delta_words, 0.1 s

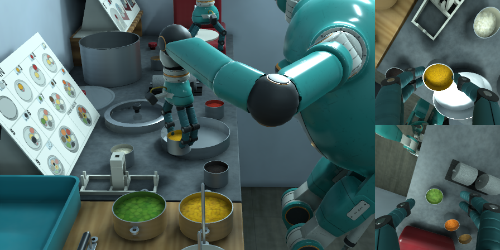R 45 517 1630, 0 100 -1, -93 0 -36, 87, tips 0 -53 145, 12 52 147, -12 52 147. L -39 556 1076, 0 100 0, -54 0 84, 50, tips 0 37 145, 12 -31 147, -12 -30 147. Base. Camera 1463, -1 44 90, 100 3 0

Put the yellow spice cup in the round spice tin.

R left 1 down 29 away 20 cw 7 open 1t500500500i500500500m500500500 L right 11 up 25 away 32 ccw 5 close 15t500486497i500512497m500510498 B500500500
